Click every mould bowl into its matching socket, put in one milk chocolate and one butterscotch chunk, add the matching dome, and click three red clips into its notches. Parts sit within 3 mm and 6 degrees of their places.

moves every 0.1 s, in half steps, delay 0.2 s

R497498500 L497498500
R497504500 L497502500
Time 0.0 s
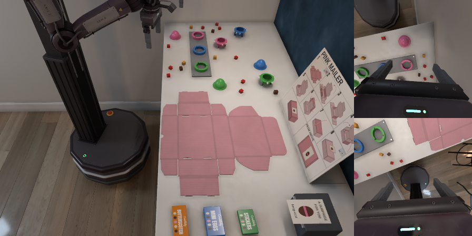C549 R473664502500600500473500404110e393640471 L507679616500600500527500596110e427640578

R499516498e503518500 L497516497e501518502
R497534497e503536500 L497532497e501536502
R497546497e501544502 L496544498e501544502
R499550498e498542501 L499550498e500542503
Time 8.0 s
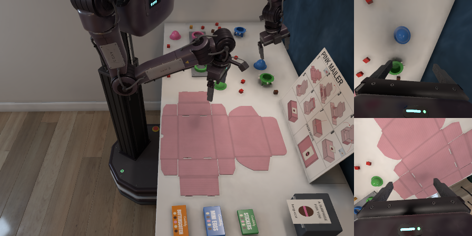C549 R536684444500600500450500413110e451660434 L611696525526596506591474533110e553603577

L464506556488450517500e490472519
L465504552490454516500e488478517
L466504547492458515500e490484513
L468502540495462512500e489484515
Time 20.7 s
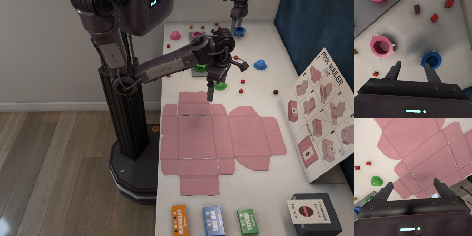C549 R535684444500600500450500413110e451660434 L585710604500600499559501581063e532586596

L511518519
L502512506
hold
hold
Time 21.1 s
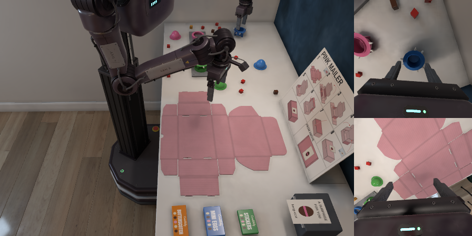C549 R536684444500600500450500413110e451660434 L590714610500600499559501581063e537590594

hold
hold
hold
L497502500
L496506501
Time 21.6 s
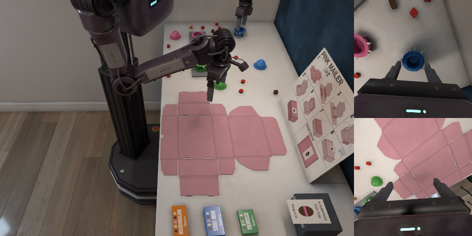C549 R535684444500600500450500413110e451660434 L590714610500600499559500581063e537590594

L497512500501498502500
L497516500
L497514497
L497508500
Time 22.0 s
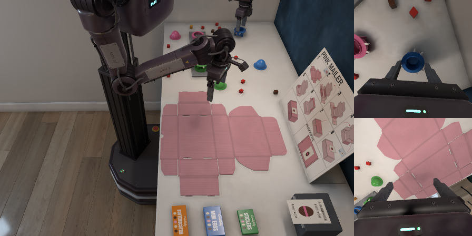C549 R535684444500600500450500413110e451660434 L590717610499600500558501581063e539593592

L497504500
L497500500500500497476
hold
L494498499500500500500
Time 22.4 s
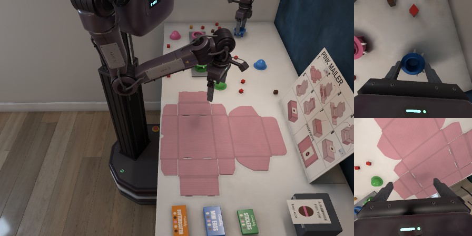C549 R535684444500600500450500413110e451660434 L590718610500600500558500582063e539593592

hold
hold
L499498498
hold
L497490497
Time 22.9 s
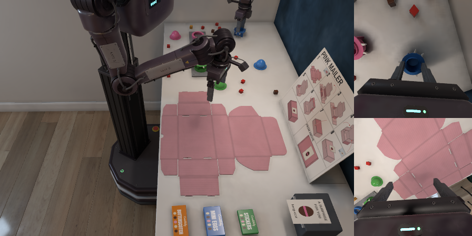C549 R535684444500600500450500413110e451660434 L590718610500600500558500582044e539593592

L493476495500502500500
L481452490500510500500
L465432477500518500500
L440436459500530500500e437448534
L420454442500540500500
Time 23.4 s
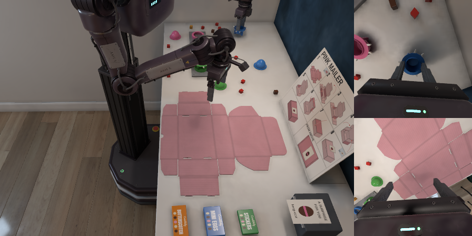C549 R536684444500600500450500413110e451660434 L586709608500600500564500577044e532586596

L410476432500546500500
L404492432498550501500
L404500429498550501500
L404500429498550501500e464474507
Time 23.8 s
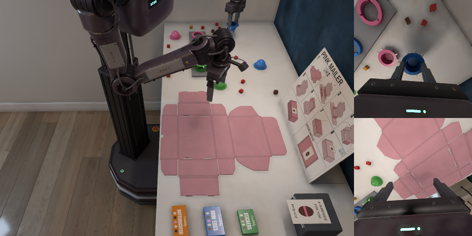C549 R535684444500600500450500413110e451661434 L570703596500600501583499555044e519575601

L403498430500550500500
L404498432499550498500
L404500432498550501500
L409502435500546500500
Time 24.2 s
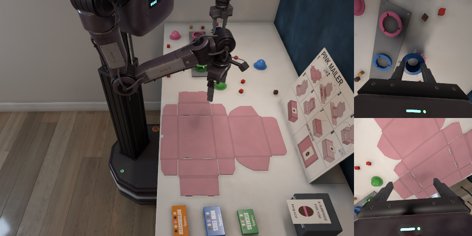C549 R536684444500600500450500413110e451660434 L549703581500600500598500520044e513570602

L424516446500538500500
L443530459498528501500
L468528477498516501500
L485520492500508500500
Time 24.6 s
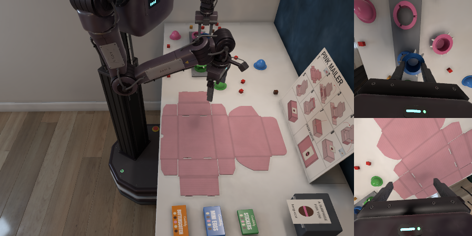C549 R535684444500600500450500413110e451660434 L531706568500600500599500488044e517570601

L493510498
hold
hold
hold
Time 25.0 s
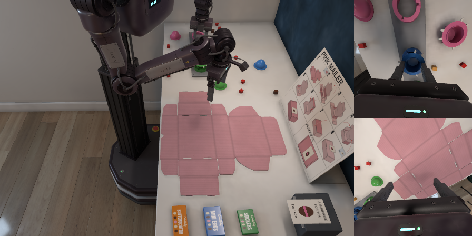C549 R536684444500600500450500413110e451660434 L528710566500600500598500482045e519573601

hold
L500502500499498498500
L498506501499494498500
L496512501
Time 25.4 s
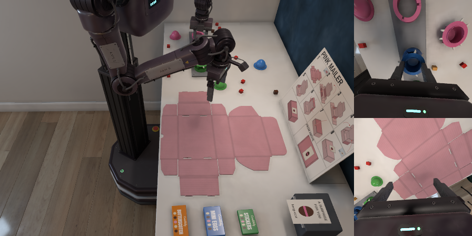C549 R535684444500600500450500413110e451660434 L528710566500600500598500483045e519573601

L496518498
L497524497
L497526500
L499524498502500499500
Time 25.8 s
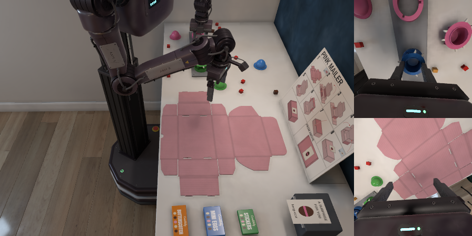C549 R535684444500600500450500413110e451660434 L528715566500600499599500485045e522576600

L499522498
L499526498
L499528498
hold
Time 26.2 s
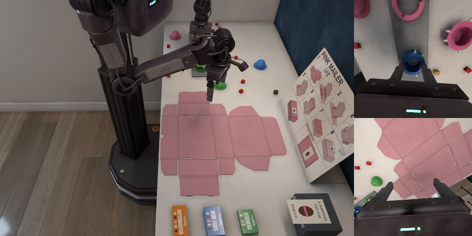C549 R535684444500600500450500413110e451660434 L528716566500600501599500485046e524578600

L499526498
L499518498
L499508498
L499500498
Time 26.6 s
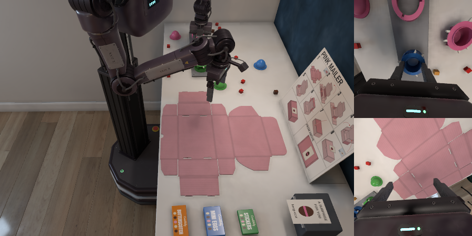C549 R535684444500600500450500413110e451660434 L528716566500600501599500485046e524578600

L499494498
L499492498
hold
hold
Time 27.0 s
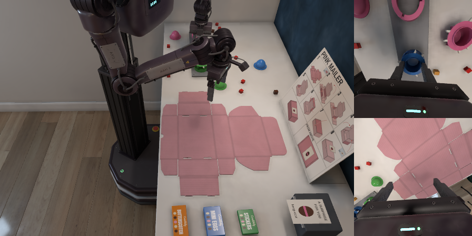C549 R536684444500600500450500413110e451661434 L528716566500600500599500485046e524577600

hold
hold
L499492498500500500510
L499492498500500500508
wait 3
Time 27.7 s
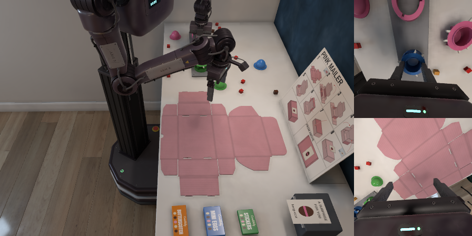C549 R535684444500600500450500413110e451660434 L528716566500600500599500485045e524577600

hold
L497494500e490500503
L498486501
L507480505500502500500
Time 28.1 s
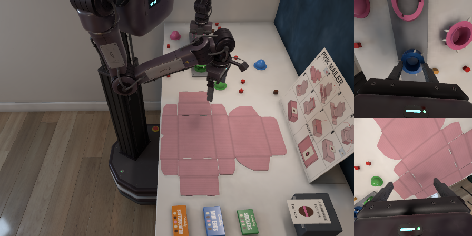C549 R535684444500600500450500413110e451660434 L528714566500600500599500485053e522576600

L520480512500506500500
L544484521500512500510
L568492535500520500500
L585498546500524500500
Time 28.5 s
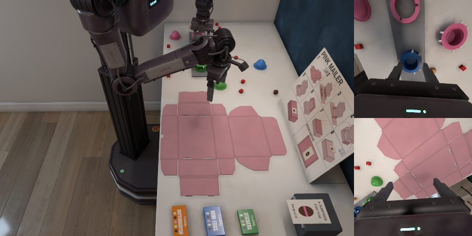C549 R535684444500600500450500413110e451660434 L534710569500600500598500480053e519573601

L594500550500526500500
L584502544500524500500
L565504534500518500500
L541508521502512499500
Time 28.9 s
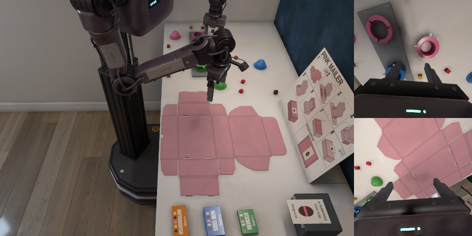C549 R536684444500600500450500413110e451660434 L551710578500600500593500464063e522575600

L519514510
L504512502
L498504501499500498500
L497500500
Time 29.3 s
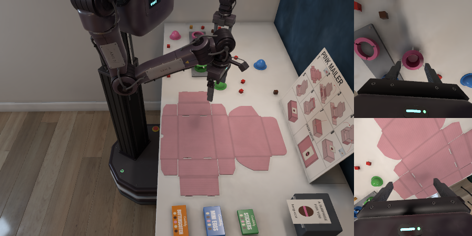C549 R535684444500600500450500413110e451660434 L559713582500600500590500457063e525578599

hold
hold
hold
L497502500
L496506501
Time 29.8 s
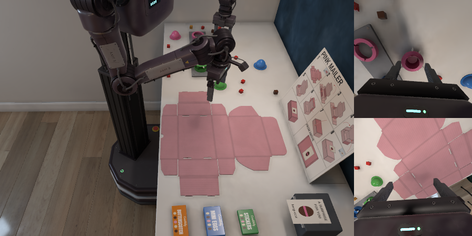C549 R535684444500600500450500413110e451660434 L559714582500600499590499457063e525578599

L496512501
L496518501
L497516500
L499508498
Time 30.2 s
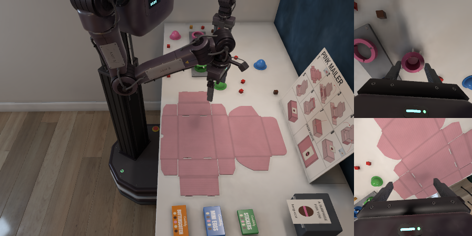C549 R535684444500600500450500413110e451660434 L559717583500600500590500457063e527580599

L499502498
L497500500502500499475
hold
hold
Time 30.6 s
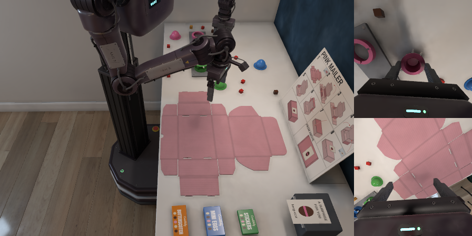C549 R535684444500600500450500413110e451660434 L559718583501600500590500457063e528581598

hold
hold
hold
L497496500
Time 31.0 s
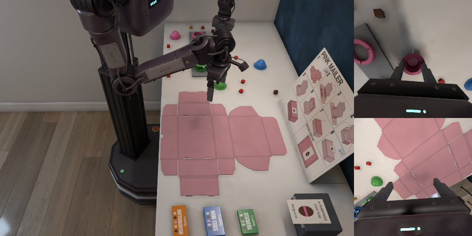C549 R535684444500600500450500413110e451660434 L559718583501600500590500457044e528581598

L497488500
L494476502
L482454510500498500500e463472512
L461438519500496500500
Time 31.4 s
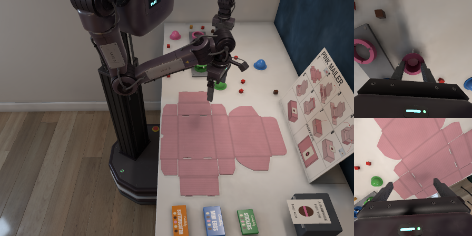C549 R536684444500600500450500413110e451660434 L559716583501600500590500457044e526579599

L436444535500492500500
L415462551498490501500
L407482557498488501500
L408498558500488500500e465470498
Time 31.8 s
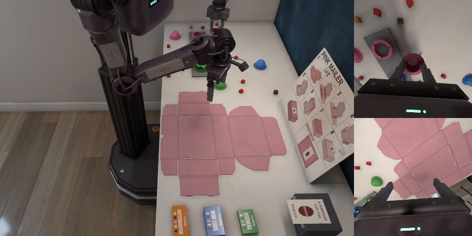C549 R535684444500600500450500413110e450660434 L544704592500600500593500463044e513568601

L422512550500490500500e477490501
L440520537500492500500
L464522519
L484518508
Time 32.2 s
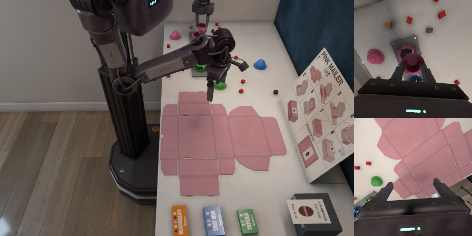C549 R535684444500600500450500413110e451660434 L528707602500600500595500470044e508564601

L496510501
L497502500
hold
hold
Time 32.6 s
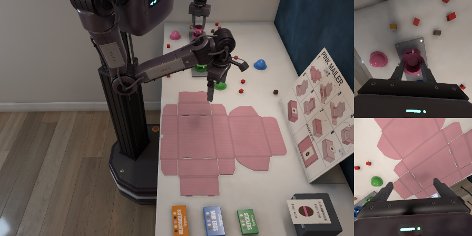C549 R536684444500600500450500413110e451660434 L528710603500600500595500469045e510566602

hold
hold
L497500500
L497504500502500499500
L499512498
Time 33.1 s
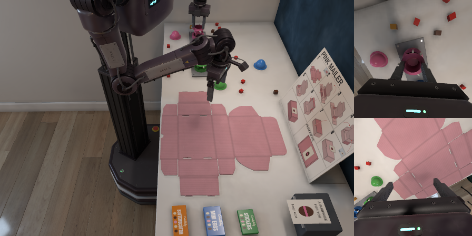C549 R535684444500600500450500413110e451660434 L528710603500600500595500469045e510566602

L499520498500502500504
L498524501
L498524501
L499524498
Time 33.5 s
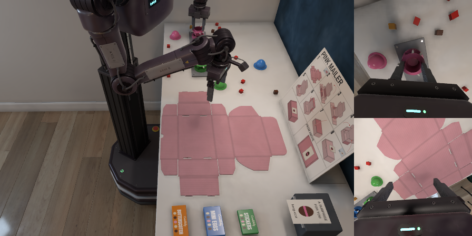C549 R535684444500600500450500413110e451660434 L528715603500600500595500469045e513570602

L499522498
L499526498e530524496
L499528498e530526496
L499528498e527522495
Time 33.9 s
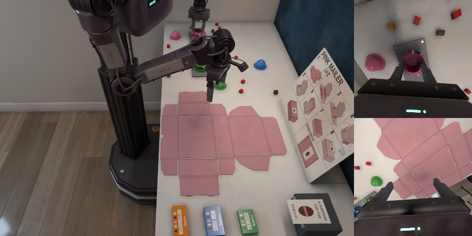C549 R535684443500600500450500413110e451660434 L528716603500600501595500469045e516572602

L499526498e523518496
L499518498e510514499
L499508498
L499500498
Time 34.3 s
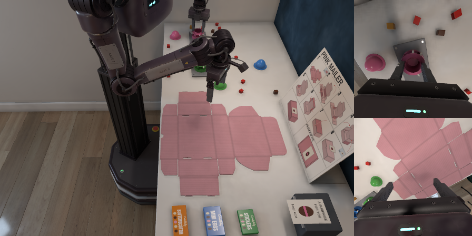C549 R535684444500600500450500413110e451660434 L528716603500600501595500469045e517571601

L499494498
L499492498
hold
hold
